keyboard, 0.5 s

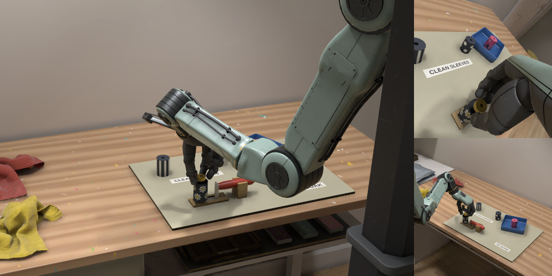R 3 841 1575, 0 100 -1, 63 1 78, 29, tips 19 32 149, 31 80 150, 8 79 149, -13 50 72. Base. Camera 933, 1 42 91, 100 -2 0

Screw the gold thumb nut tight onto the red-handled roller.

> d1 q39 x1 thumb 0 2 0 ring 0 -1 5
